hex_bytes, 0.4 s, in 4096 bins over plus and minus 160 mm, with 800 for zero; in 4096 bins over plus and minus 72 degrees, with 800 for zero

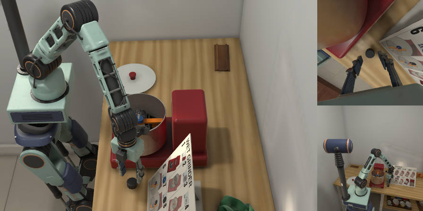R -140 1386 1046, 0 100 0, 87 0 -49, 58. Base. Camera 1453, -2 71 71, 100 3 0

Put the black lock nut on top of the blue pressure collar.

8057F8924800800800948800800800
